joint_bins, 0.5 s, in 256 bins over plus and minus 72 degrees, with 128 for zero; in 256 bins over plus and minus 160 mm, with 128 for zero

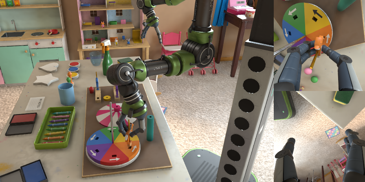R joints 2 49 28 -1 -116 -2, 650 -240 176, 2 0 -100, 100 0 2, 126, tips 0 -75 146, 12 74 147, -12 74 147. L joints 73 -6 102 -25 -111 -61, 157 540 116, 18 6 -98, -93 -31 -19, 6, tips 0 12 144, 12 -12 146, -12 -11 146. Torso joints 748. Base. Camera -336 1076 707, 56 -66 -50, -76 -65 0

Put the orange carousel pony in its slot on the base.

128 128 128 128 128 128 255 128 128 128 128 128 128 128 128 128 128 128 125 129 131 130 0 128 129 129 128 128 128 128 129 127 128 128 128 128
